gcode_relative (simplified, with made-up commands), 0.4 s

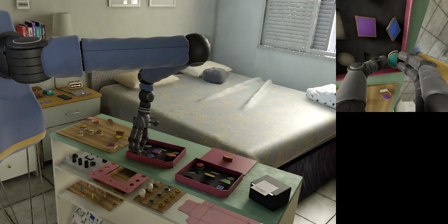R 602 -280 48, -27 -3 -96, -96 -11 27, 26, tips 0 -24 177, 15 24 178, -15 25 178. Base. Camera -597 -1172 798, 80 49 -35, 53 -84 5

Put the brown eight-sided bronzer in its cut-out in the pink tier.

G91 G1 X-0.1 Y-0.1 Z6.9 A0.0 B0.0 C0.0 S31.4
M100 (thumb) 0.0 -3.0 0.1
M100 (index) 0.0 1.0 0.1
M100 (middle) 0.0 -0.2 0.2
